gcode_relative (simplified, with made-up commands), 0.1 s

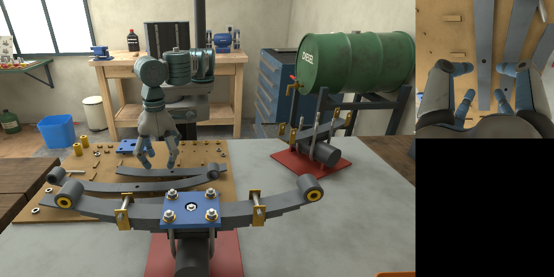R 555 32 77, 0 0 -100, 70 -71 0, 71, tips 0 -45 158, 45 0 157, 0 45 157, -45 0 157. Base. Camera 1218 165 487, -89 2 -46, 3 100 -2

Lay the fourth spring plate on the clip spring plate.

G91 G1 X-0.2 Y-0.3 Z-4.6 A0.0 B0.0 C0.0 S71.6
